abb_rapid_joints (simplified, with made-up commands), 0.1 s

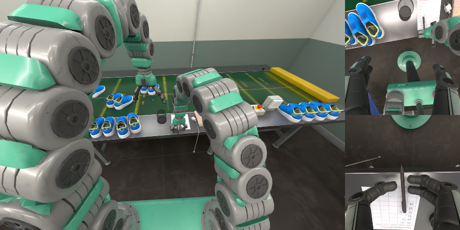R joints -10 13 -6 25 13 14 -88, 585 -76 796, 0 0 -100, -9 100 0, 19, tips 0 -19 128, 12 17 130, -12 17 130. L joints -10 5 -3 18 5 31 92, 525 93 1137, 0 0 -100, -17 -99 0, 126, tips 0 75 145, 12 -74 147, -12 -74 147. Camera 32 -4 1496, 72 -3 -69, -5 -100 0
T_ROB_R: MoveAbsJ [-9.9,12.8,-5.8,24.7,13.5,14.3,-88.1], v10, fine, tool0;
T_ROB_R: g_MoveTo 18.7;
T_ROB_R: Set_thumb [0.0,-19.0,128.3];
T_ROB_R: Set_index [11.5,16.9,129.8];
T_ROB_R: Set_middle [-11.5,16.9,129.8];
T_ROB_L: MoveAbsJ [-10.4,4.7,-2.5,17.9,4.9,31.4,92.5], v10, fine, tool0;
T_ROB_L: g_MoveTo 126.1;
T_ROB_L: Set_thumb [0.0,75.2,145.4];
T_ROB_L: Set_index [11.5,-74.1,146.5];
T_ROB_L: Set_middle [-11.5,-74.1,146.5];

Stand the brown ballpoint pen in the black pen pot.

T_ROB_R: g_MoveTo 23.4;
T_ROB_R: Set_thumb [0.0,-21.1,129.9];
T_ROB_R: Set_index [11.5,19.7,130.8];
T_ROB_R: Set_middle [-11.5,19.7,130.8];
